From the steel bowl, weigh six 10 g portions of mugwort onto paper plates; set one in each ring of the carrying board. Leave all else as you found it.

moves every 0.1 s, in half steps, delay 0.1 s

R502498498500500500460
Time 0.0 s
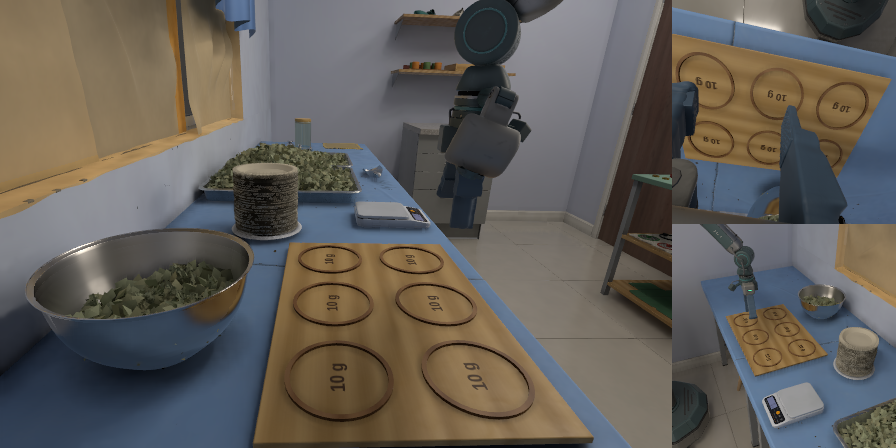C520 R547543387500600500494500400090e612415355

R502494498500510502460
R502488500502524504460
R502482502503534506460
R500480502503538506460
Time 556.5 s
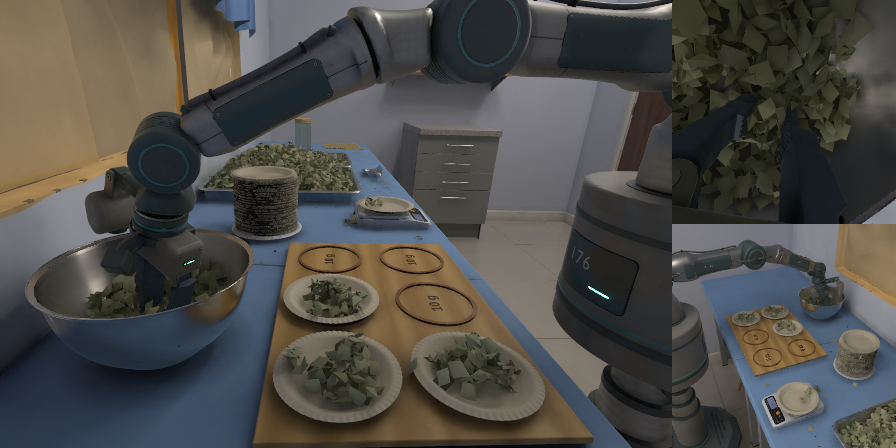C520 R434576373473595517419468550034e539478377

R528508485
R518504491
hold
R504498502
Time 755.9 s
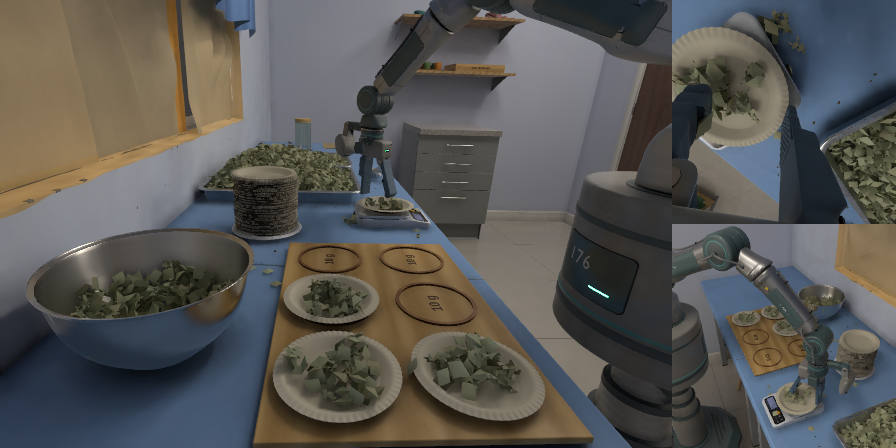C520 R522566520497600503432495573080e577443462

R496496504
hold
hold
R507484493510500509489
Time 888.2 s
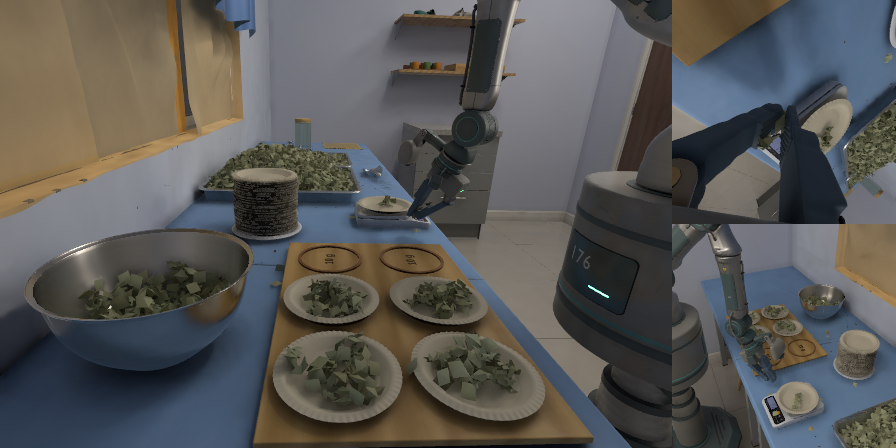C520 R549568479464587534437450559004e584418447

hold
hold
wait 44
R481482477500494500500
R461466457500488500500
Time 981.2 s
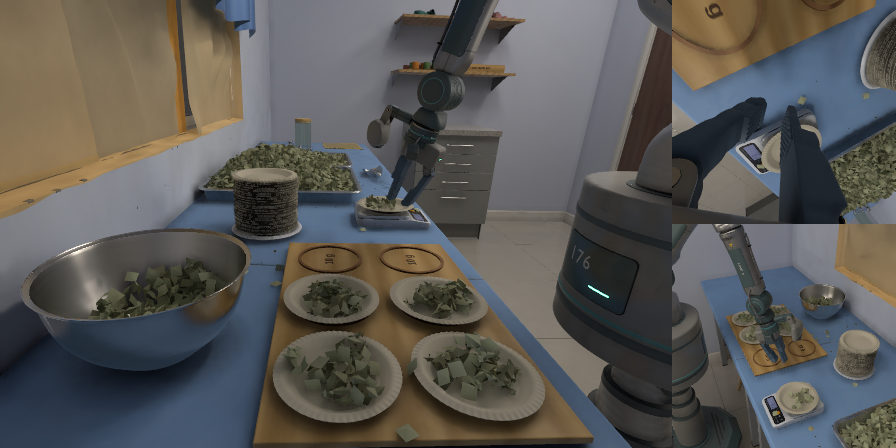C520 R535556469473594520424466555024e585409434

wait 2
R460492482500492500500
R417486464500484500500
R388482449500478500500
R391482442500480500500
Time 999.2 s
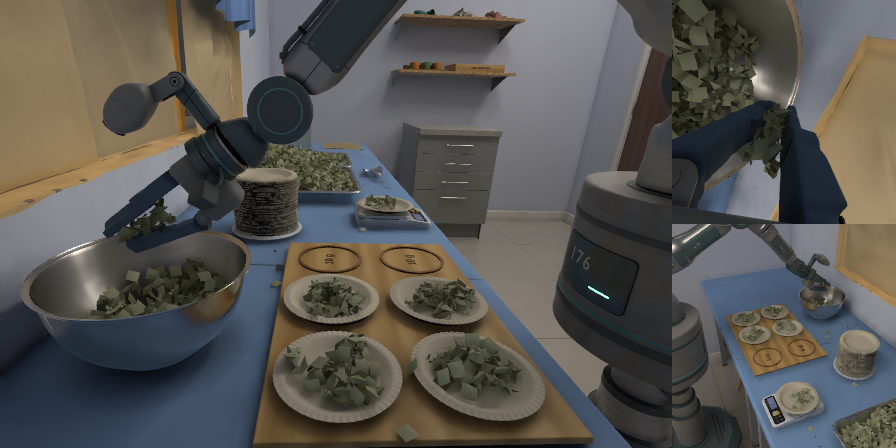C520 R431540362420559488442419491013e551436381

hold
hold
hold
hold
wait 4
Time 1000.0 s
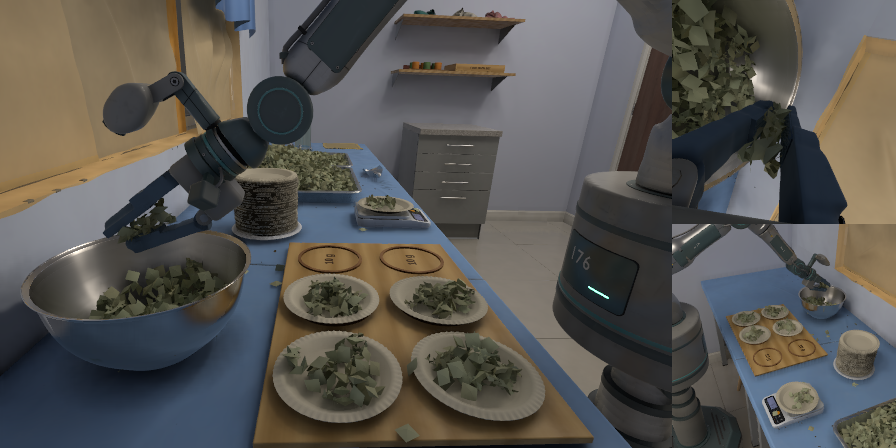C520 R431540362420559488442419491013e551436381

hold
hold
hold
hold
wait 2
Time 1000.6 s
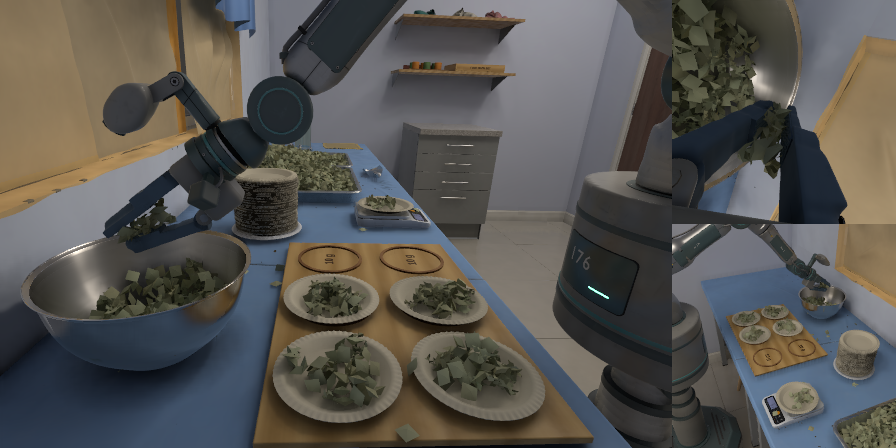C520 R431540362420559488442419491013e551436381

hold
hold
hold
hold
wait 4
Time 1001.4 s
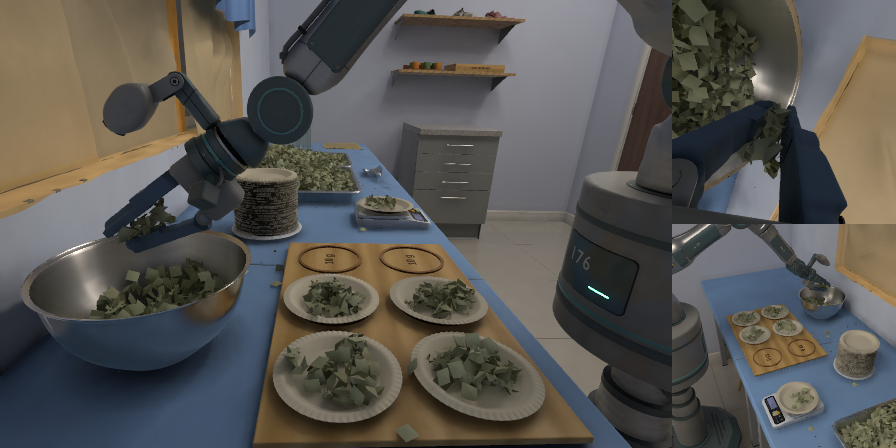C520 R431540362420559488442419491013e551436381

hold
hold
hold
hold
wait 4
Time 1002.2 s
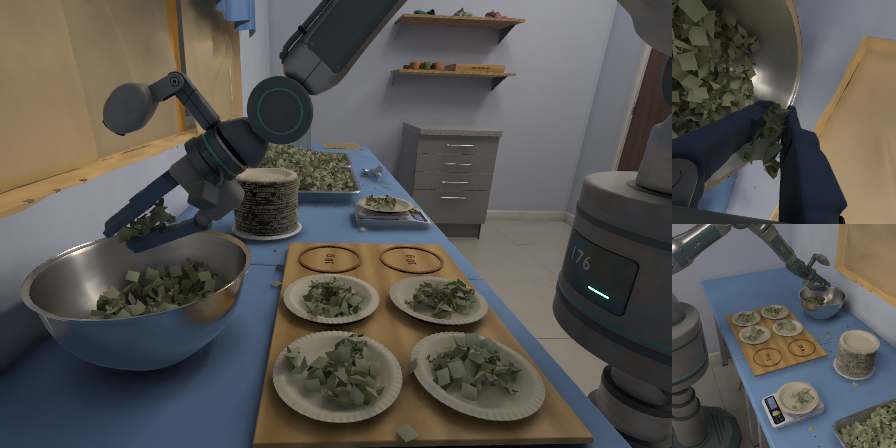C520 R431540362420559488442419491013e551436381

hold
hold
hold
hold
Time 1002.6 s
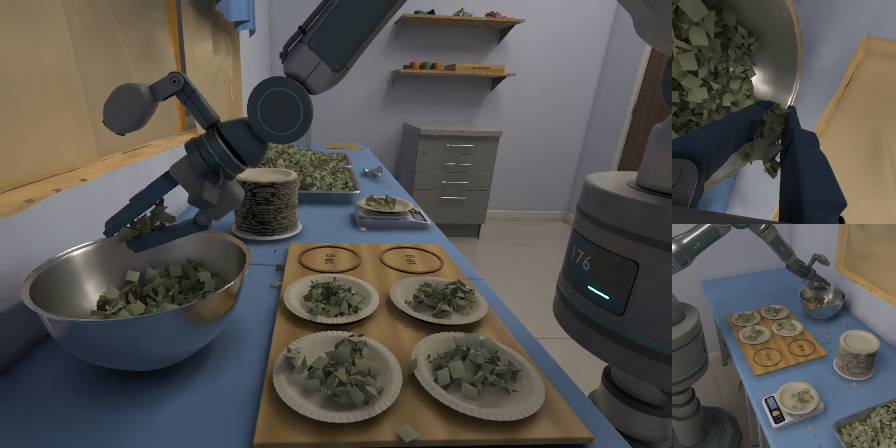C520 R431540362420559488442419491013e551436381

hold
hold
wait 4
R504494513500502500500
R506492527500504500500
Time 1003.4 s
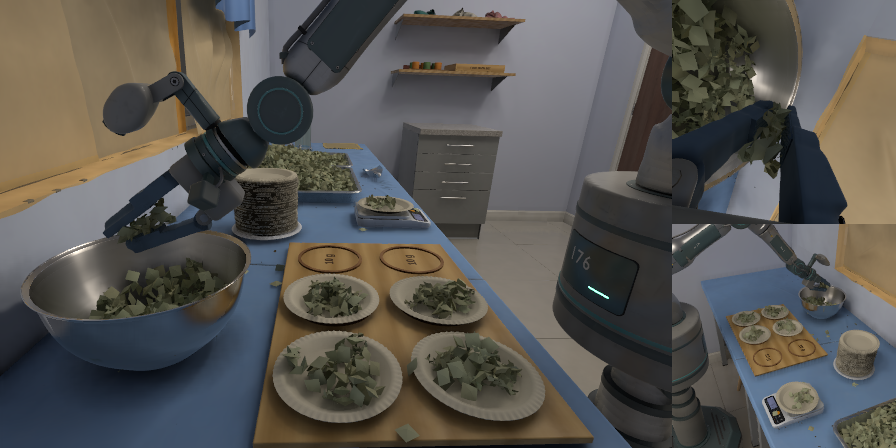C520 R431540362420559488442419491013e551436381

R508488547500506500500
R510488562500508500500
R515484580500510500500
R519482590500512500500
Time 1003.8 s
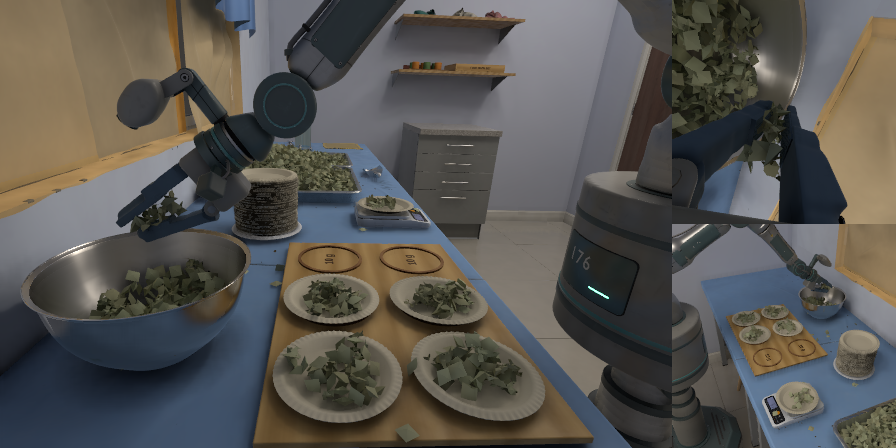C520 R432539370420559491442419493013e552434384

R522480598500514500500
R524482598500514500500
R526480597500514500500
R528480595500514500500
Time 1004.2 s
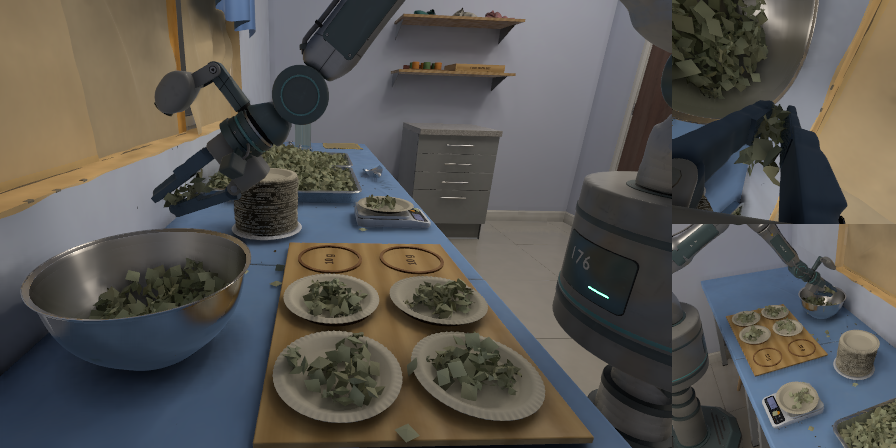C520 R436535389419559498441419498013e554429392

R532480594500514500500
R535482593500514500500
R535480594500514500500
R537480592502516500500
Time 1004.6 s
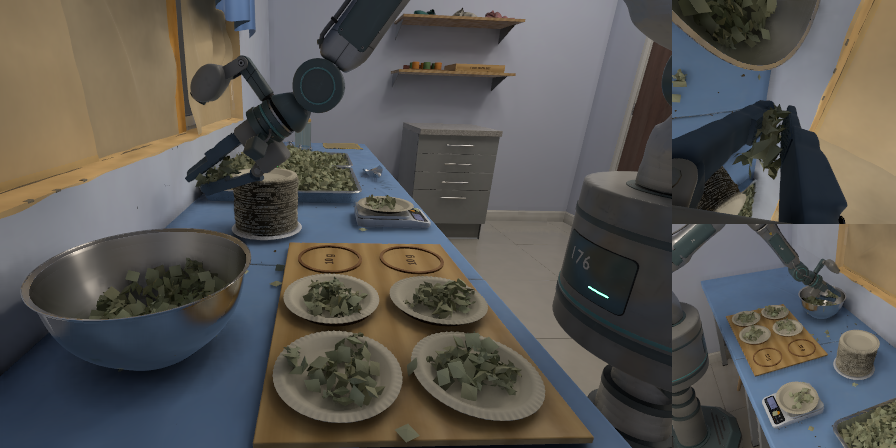C520 R442532407419559505441419504013e558424400

R541480590502516500500
R543480587500516500500
R546480588500514500500
R548478587500514500500
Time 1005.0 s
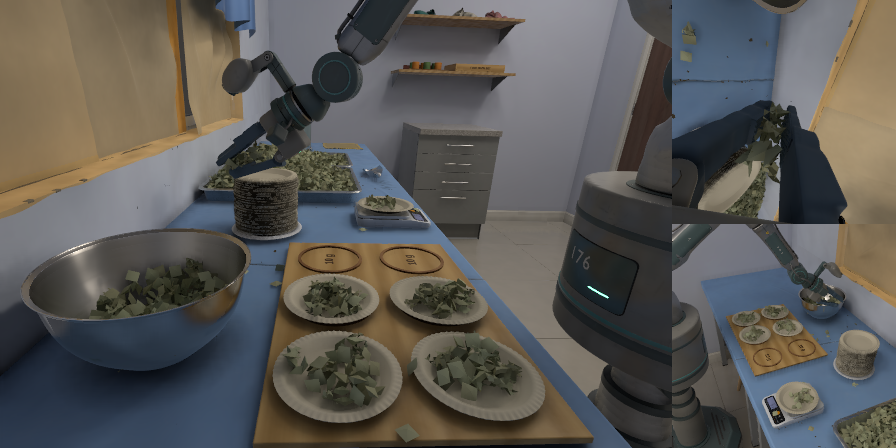C520 R449529426420559513442419510013e563419407

R550480586502514500500
R554480584502516500500
R556484583500516500500
R558490581500516500500
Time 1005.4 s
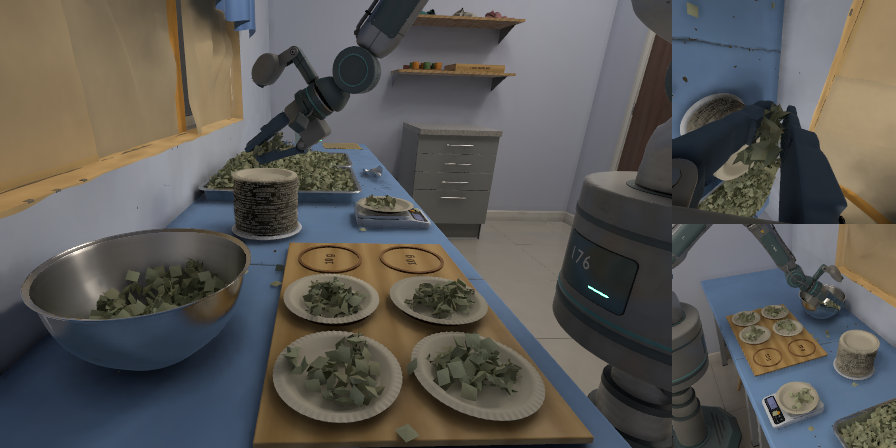C520 R459525443422559521443419515013e568415414

R560500580500516500500
R560506577502516499500
R564514575502516499500
R566522573502516499500
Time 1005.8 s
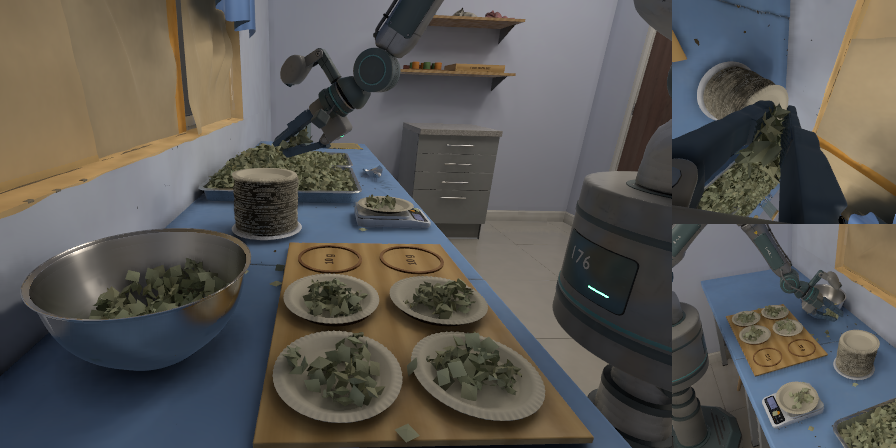C520 R470525460424559529446419522013e573412420

R567526569500516500500
R568530568500516500500
R569528564500516500500
R574530563502516499500
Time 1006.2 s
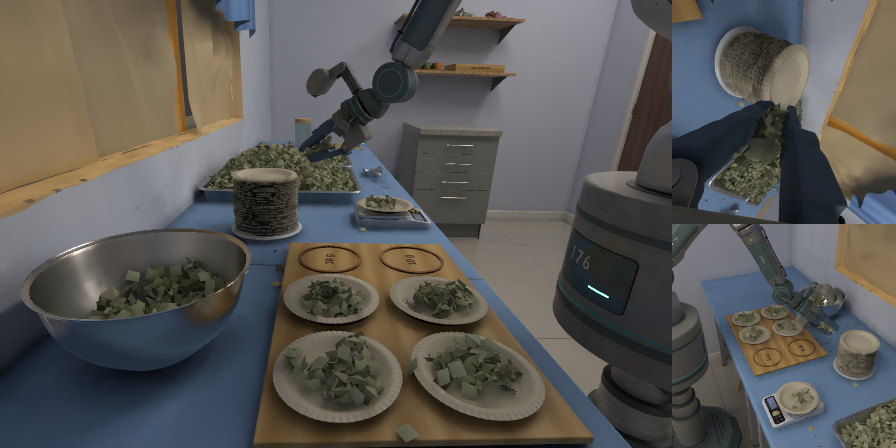C520 R483530474428559537448419527013e576413427

R573528560502516499500
R575530560500516500500
R576530556500516500500
R580530555500516500500
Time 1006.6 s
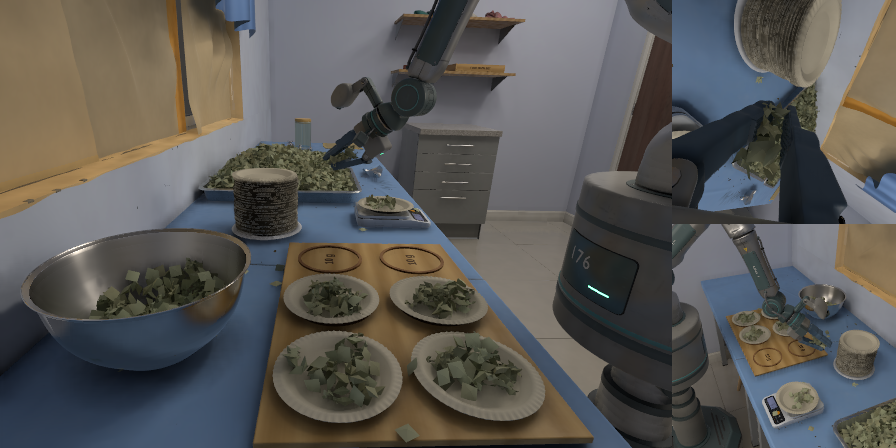C520 R497537487432559544451419532013e578415435

R580530551502516499500
R581530549502516499500
R583532547502516499500
R584532545500516500500
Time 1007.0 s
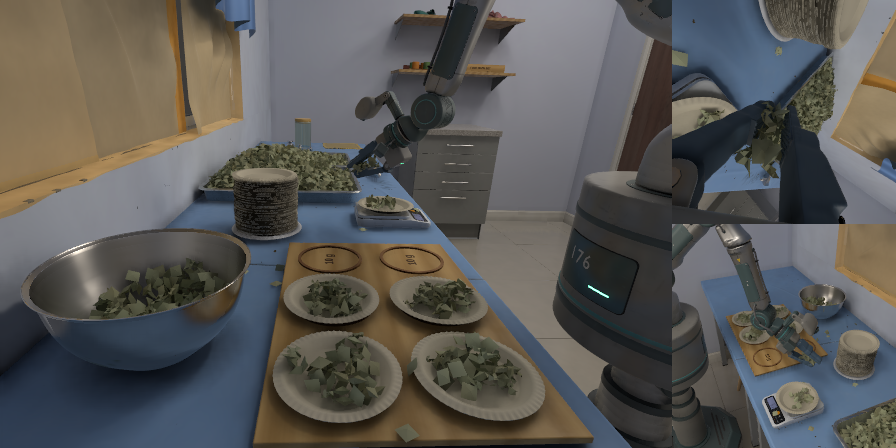C520 R512544498437559551455419537013e581418443

R585532542500518500500
R582534539500516500500
R568542529501514499500
R551550519500510497500
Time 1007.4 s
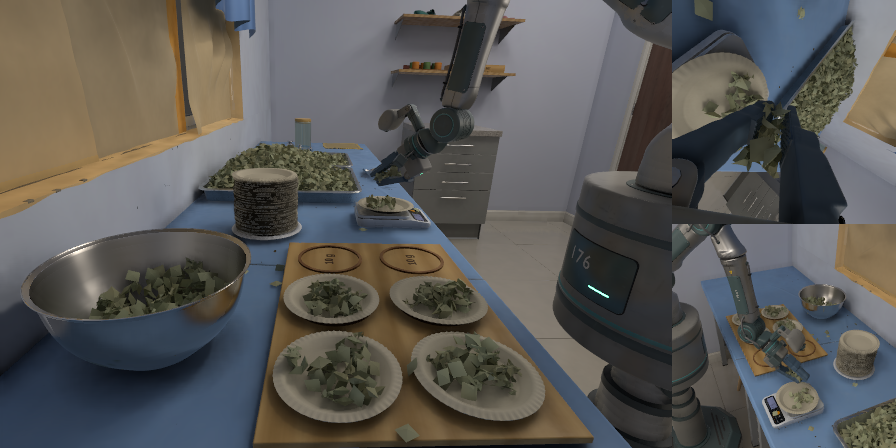C520 R528551507443559558459419542013e584422451

R529540507488506489500
R514522499478502480503
R507504495472502475500
R504500496470500474517
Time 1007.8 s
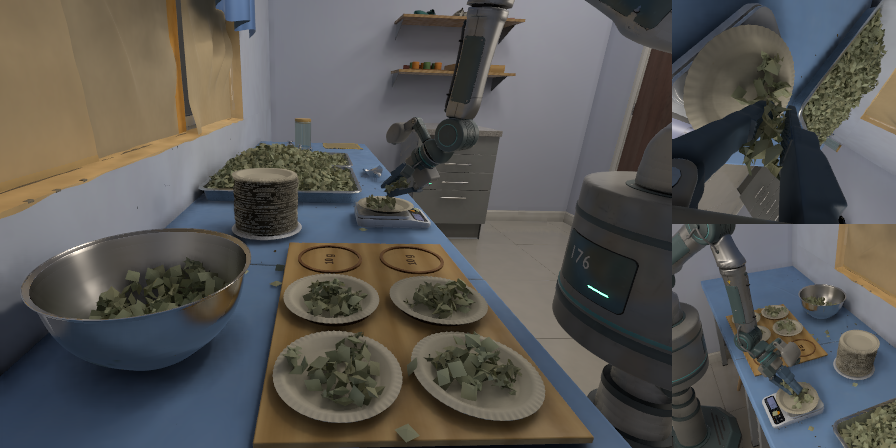C520 R535559510450566556456425549013e585425455

R499496502468500472500
R493492508468500472518
R487492515470500474500
R483496520470500474520
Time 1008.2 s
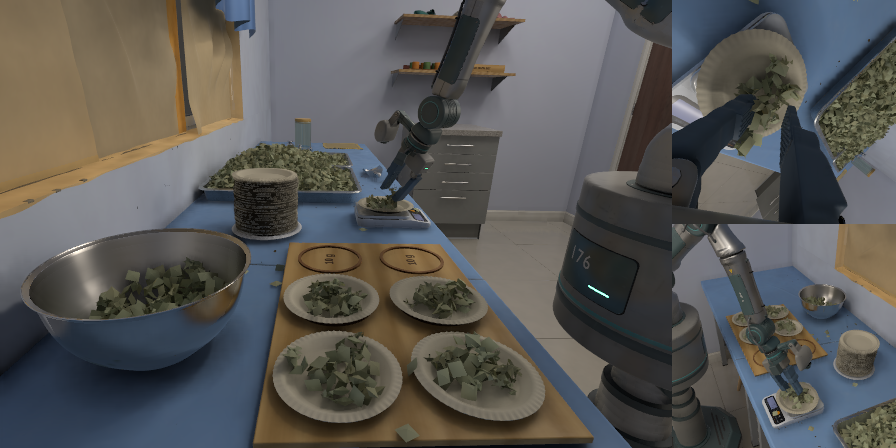C520 R535559510465585540444447563044e587420452

R480504523470500474500
R482510524472500475500
R488508514482500484500
R497502503493500493500
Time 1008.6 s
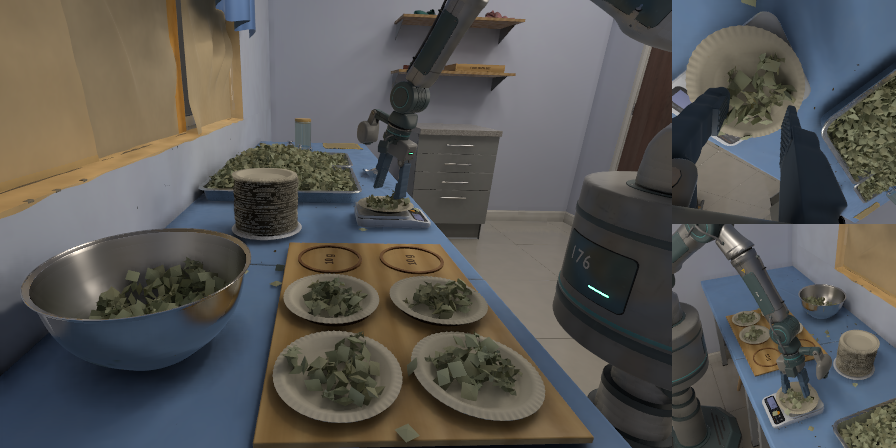C520 R531560515481596521436471571064e584426456

hold
hold
hold
hold
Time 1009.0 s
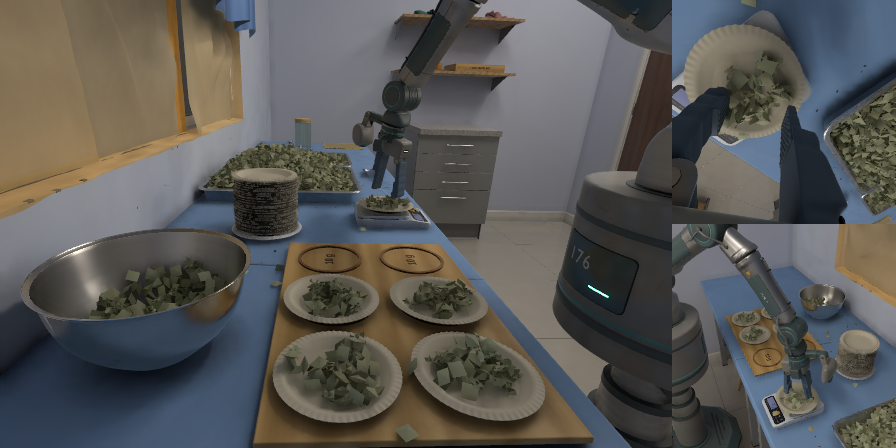C520 R530561515484597518435476572064e584428457

hold
hold
hold
hold
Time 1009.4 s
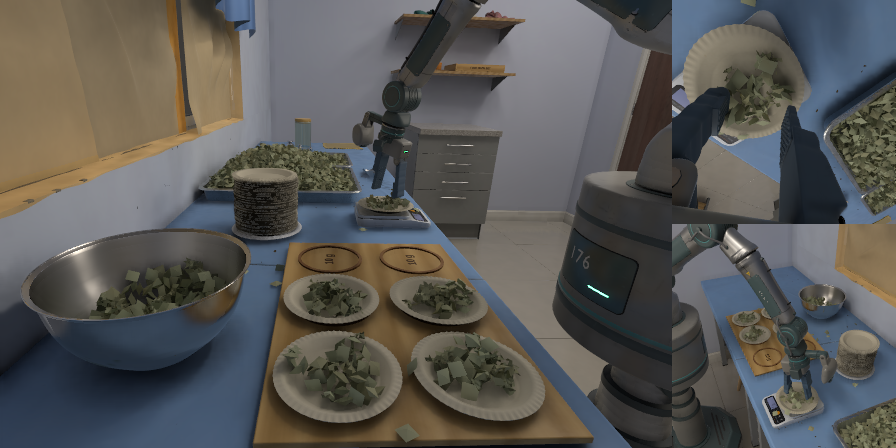C520 R530561516484597518435476572064e584428457

hold
R509476487507500507478
R517460472512498511468
R516458442512494511500
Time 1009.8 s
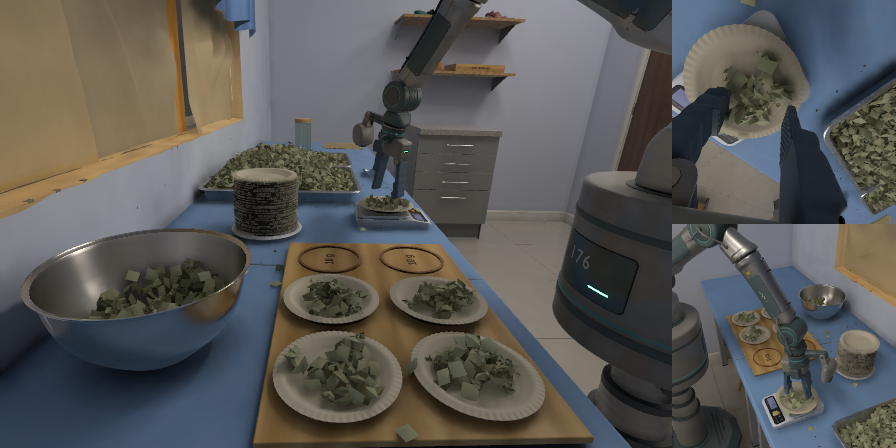C520 R530560515483597519436474572063e584426456

R508474416507490507484
R499490397504486504500
R500498390501484501500
R504504388500484500500
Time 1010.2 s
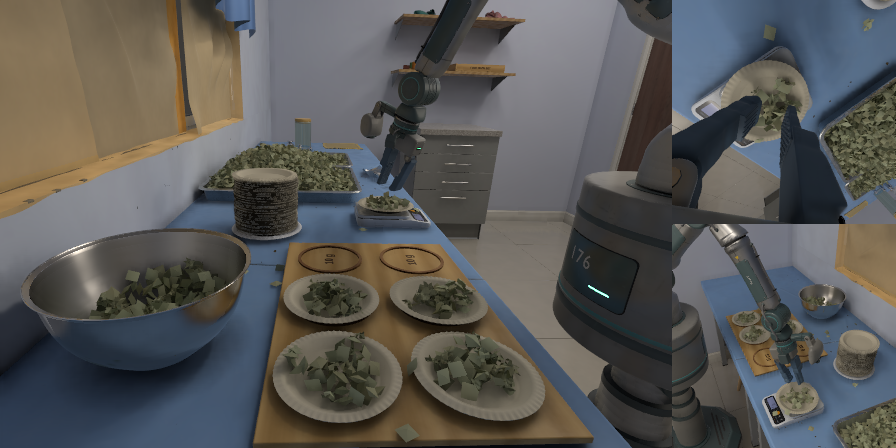C520 R532554500476594525433465566029e587416447

R509502387497484500495
R513502386497484500500
R515502393499486498500
R509500428500490500500
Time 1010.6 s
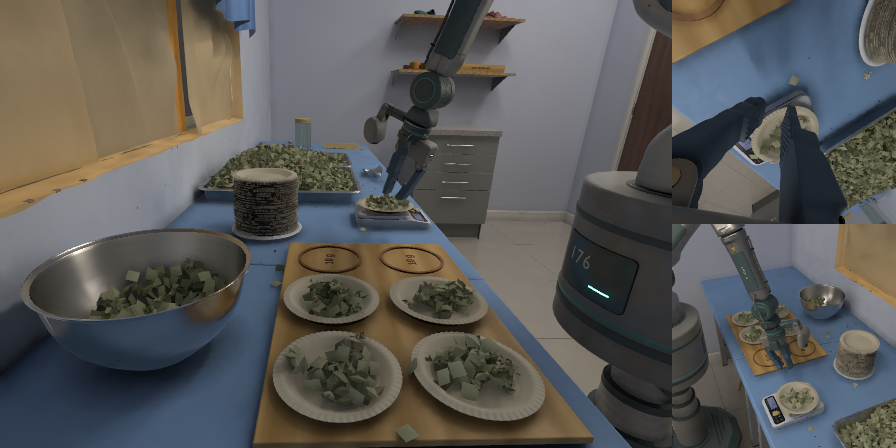C520 R534555478473594522426465558024e586410437

R503498468
hold
hold
R500498497
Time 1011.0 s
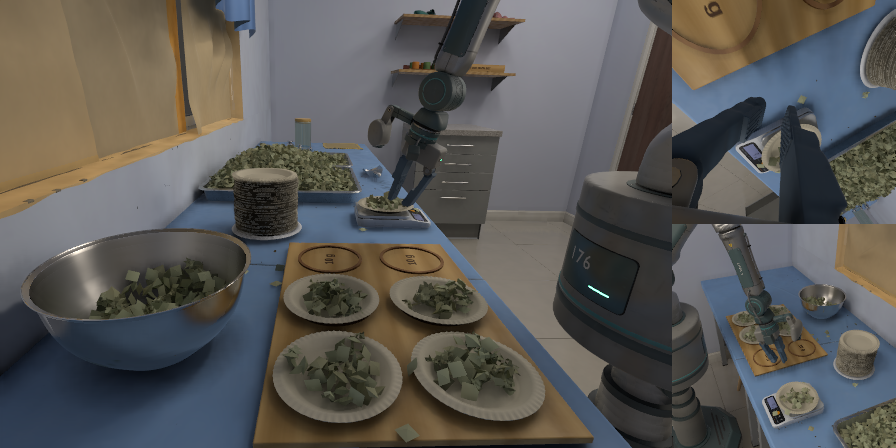C520 R535556470472594521424465555024e585409434

R480500493497498500500
R439502485497494500500
R406504477496490501504
R395506466496490501500
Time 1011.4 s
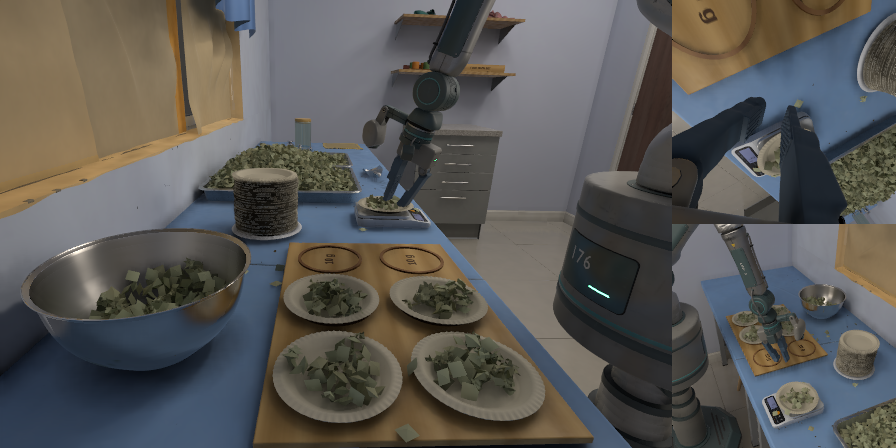C520 R530556468472594519423466554024e582410433

R398504460496490501506
R399504456498490501500
R402504453498490501500
R402504450498490501500
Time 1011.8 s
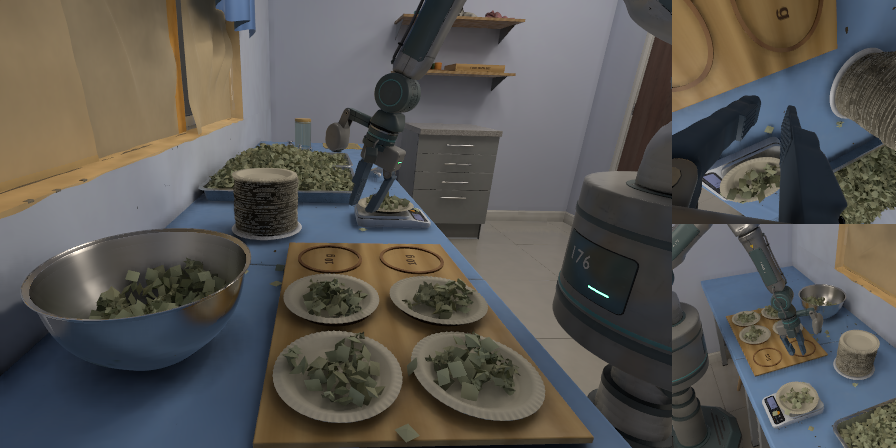C520 R509558461472595515419468549030e573416429

R406504446498492501503
R409504444500492500500
R410504440500492500500
R413504438500492500500
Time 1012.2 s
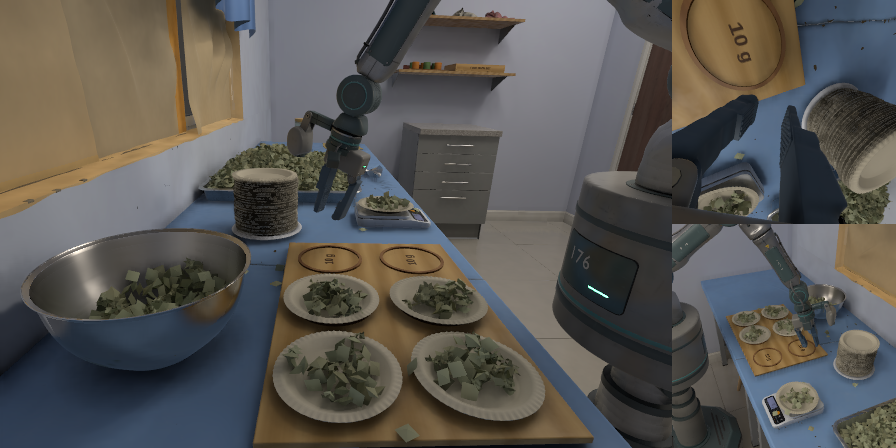C520 R490560451472595512416469545033e564423423

R414504434500492500503
R417504432500492500500
R419502428502494499500
R422504426503494501500
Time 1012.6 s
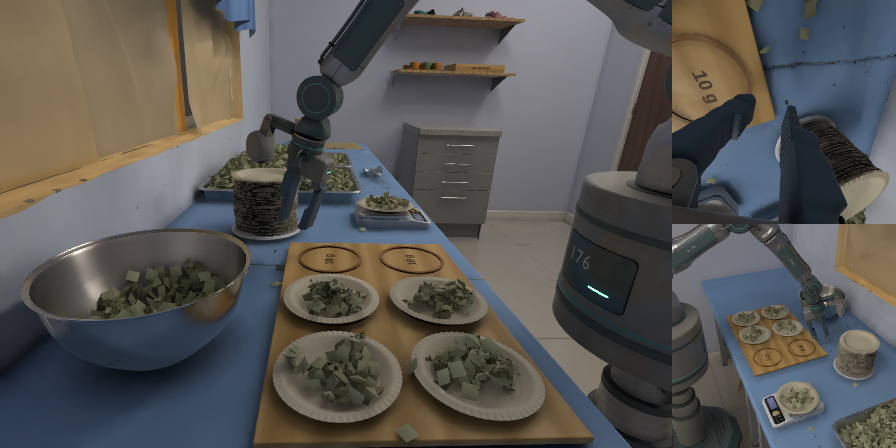C520 R472561438472595511413470540036e555431415

R423502423503494501504
R428504420503494501500
R444502435
R472500464
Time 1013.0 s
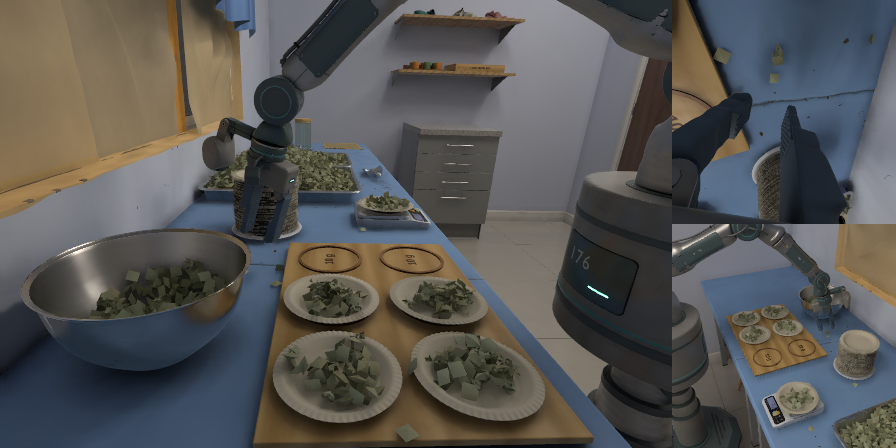C520 R456562423473595511412470536040e548441406

hold
hold
hold
hold
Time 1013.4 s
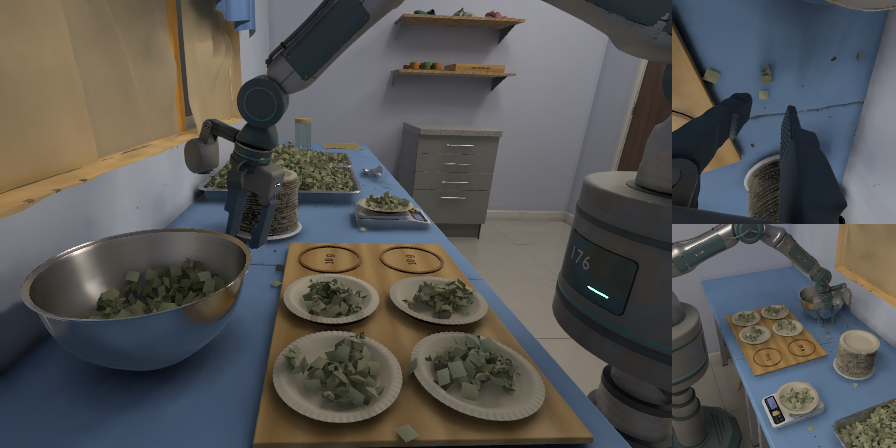C520 R453562419472595512412470536040e547443404

hold
R501502493500484500504
R500504489500468500508
R499506485500460500500
R498506486498460501512
